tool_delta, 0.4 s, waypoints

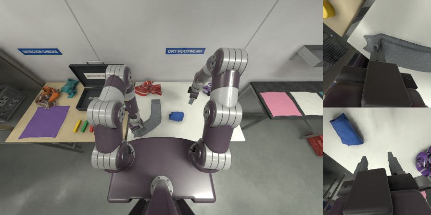R 226 676 461, 0 100 1, 35 -1 94, 60. L -185 807 253, -6 98 -21, 80 17 58, 3. Base. Head 0 60. Camera 1689, 0 87 50, 100 0 0

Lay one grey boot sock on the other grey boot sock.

R501500500500500500500 L501502496510503499499 B500500500
